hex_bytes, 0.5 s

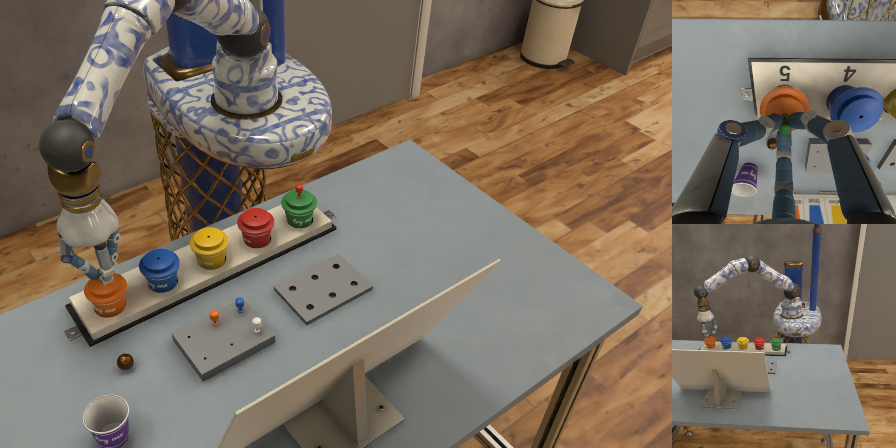R -360 839 816, 0 100 -1, 99 0 13, 9, tips 0 -11 146, 12 7 146, -12 7 146. Base. Camera 949, 2 66 75, 100 -4 0

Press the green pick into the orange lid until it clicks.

8047FB87B800800800F558008867A67777A677E8927AC782800800800
